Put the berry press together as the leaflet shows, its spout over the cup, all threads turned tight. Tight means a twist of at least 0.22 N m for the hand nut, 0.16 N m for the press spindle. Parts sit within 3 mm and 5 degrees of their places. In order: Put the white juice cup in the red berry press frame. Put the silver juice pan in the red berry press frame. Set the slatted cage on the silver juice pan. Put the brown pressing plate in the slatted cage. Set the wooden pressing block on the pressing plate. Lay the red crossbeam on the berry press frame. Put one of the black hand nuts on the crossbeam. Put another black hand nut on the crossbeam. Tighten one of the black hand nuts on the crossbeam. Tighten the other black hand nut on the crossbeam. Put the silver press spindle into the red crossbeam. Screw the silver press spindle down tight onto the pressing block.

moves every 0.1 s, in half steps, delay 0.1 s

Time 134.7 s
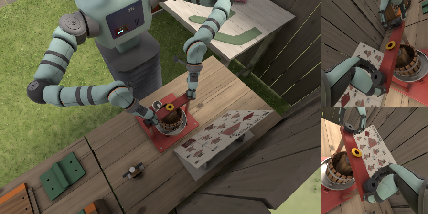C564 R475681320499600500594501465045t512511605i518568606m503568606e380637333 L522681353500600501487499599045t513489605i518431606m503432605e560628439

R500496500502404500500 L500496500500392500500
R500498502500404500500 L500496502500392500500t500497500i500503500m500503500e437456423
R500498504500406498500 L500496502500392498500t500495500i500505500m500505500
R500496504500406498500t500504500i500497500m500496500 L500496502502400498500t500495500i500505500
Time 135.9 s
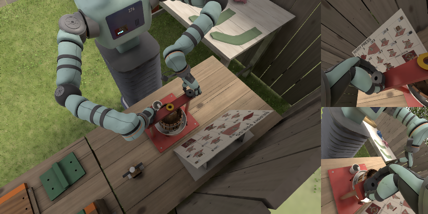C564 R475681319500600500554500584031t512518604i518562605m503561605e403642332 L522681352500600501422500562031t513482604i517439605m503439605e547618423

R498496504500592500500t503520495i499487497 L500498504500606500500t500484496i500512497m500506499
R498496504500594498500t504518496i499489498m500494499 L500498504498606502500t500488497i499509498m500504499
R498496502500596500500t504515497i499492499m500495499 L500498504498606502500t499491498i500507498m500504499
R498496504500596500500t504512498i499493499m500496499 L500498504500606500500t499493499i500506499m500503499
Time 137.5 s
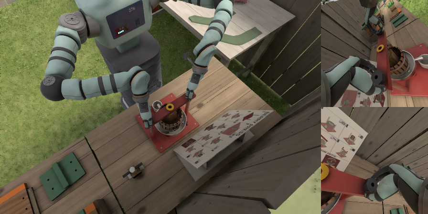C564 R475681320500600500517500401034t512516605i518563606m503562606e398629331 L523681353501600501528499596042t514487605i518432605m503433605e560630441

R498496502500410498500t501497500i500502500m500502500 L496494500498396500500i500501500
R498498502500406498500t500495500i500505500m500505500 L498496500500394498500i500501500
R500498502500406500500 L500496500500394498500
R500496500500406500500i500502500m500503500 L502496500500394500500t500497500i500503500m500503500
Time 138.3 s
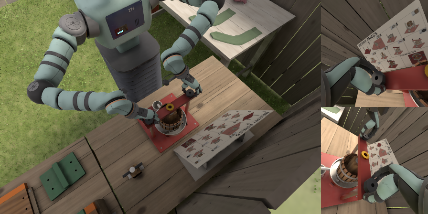C564 R475681319499600500600501499044t512511605i518568606m503568606e380637333 L522681352500600500405500531036t513485605i518436606m503437605e543615420

R502496504498406500500 L500496504500496500500t501484497i500511498m500505499
R503496508498406500500t500503500i499497500m501496500 L501496506502510500500t503470490i499520494m501511496
R501496506500408500500t500505500i499495500m501494500 L501498506502548500500t504464485i499525491m501514495
R500496504500412500500i500495500m500494500 L500498504500584500500t502469488i499521493m500511496
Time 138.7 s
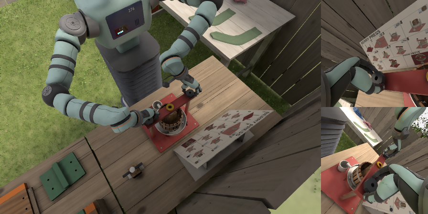C564 R475681319500600500577500564041t512512605i518566606m503566606e391642332 L522681352500600500406500534031t514482604i518438605m504438605e541614418

R503496506498442500500t500505500i500495500m500495500 L500496504500600500500t501471490i500521494m500512497
R501496506498476502500t501508499i500494499m500496499 L500496504500604500500t501476493i500517496m500509498e560544567
R498496504498498502500t502523494i499485496m500492497 L500498504500606500500t500481495i500514497m500507498
R498498502500512500500t503531489i499481494m500490496 L500498504500606502500t499486497i499510498m500505499
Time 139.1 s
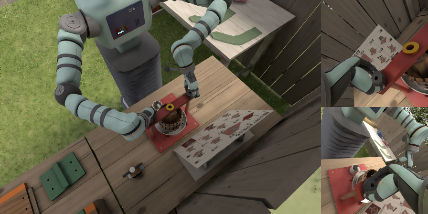C564 R475681320500600500550500587033t513516605i518561605m503561606e402642332 L522681353500600501454499589031t514482604i518438605m503438605e554622431

R498498502500550500500t502527491i500484495m500492497 L500498504498606502500t499490498i499508499m500504499
R498496504500588502500t503524493i500484496m501492498 L500498504498604500500t499493499i499506499m501504499
R498496504500604500500t502521494i500486496m501493498 L500498504498604500500t499494499i500505499m501503499
R498496502498608500500t503517496i499489498m501494499 L502498502500604502500t499493499i500506499
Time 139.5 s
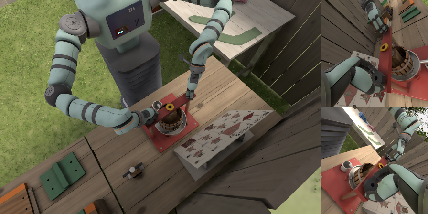C564 R475681319499600500583501556030t511517604i518560605m503560605e393642332 L522681353501600501531499595033t514483605i517438606m503438605e560629441

R498498502498610500500t503513497i499492498m500496499 L502498502500604502500t499489498i500509499m500505499
R498498504500608498500t503509498i499494499m500496499 L502498502500598502500t499484496i500512497m500507498
R498498504500608498500t503507499i499495499m500497499 L500498502498562502500t499483496i500513497
R498498504500608500500t503505499i499495499 Lt499484496
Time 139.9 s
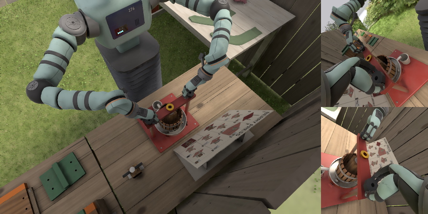C564 R475681319499600500597501477032t511517604i518562605m503561605e380636333 L522681353500600500586500551032t514483605i518438605m504438605e557637434

R500498504500608500500t503509499i499493499m500496499 L500496504500504500500i499511497
R500498504500610500500t503514498i499489498m500494499 Li499511498
R500498504498610500500t503520496i499485497m500492498
R500496504498602500500t503519495
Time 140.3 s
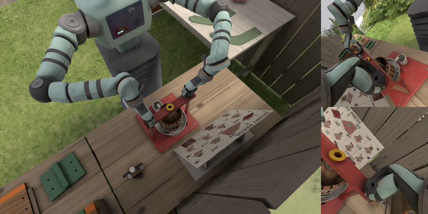C564 R475681320500600501549501413031t513518604i518562605m503561605e387631332 L522681353500600500588500547032t514483605i518439605m504439605e556638433

R500496504496562500500t502516496i500487497
R500496502496522502500t502512497i500490498m501495499
R498496502t502509498i500492498m501496499 Lt499485497m500506499
Rt502508499i499494499m501497499 Li500511498
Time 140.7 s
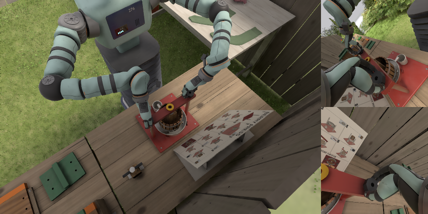C564 R475681319500600500513500401031t512517604i518561605m503561605e398628331 L522681353500600500588500547032t514483604i518438606m504439605e556638433

R500496504500500500500t501506499i499495499m500497499 Lt499489498i500508499m500504499
R500496504500502500500t500502500i500498500m500499500 L500498502500502500500t500496499i500503499m500501499
R498496504500498500500t500499500i501500500m499500500 L500498502500498500500t500501500i500499500m500499500
R498498504500464500500i500501500m500501500 L500498502500460500500t500501500i500499500m500499500
R500498502502426500500t500498500i500502500m500502500 L500498504500416498500t500501500i500498500m500498500
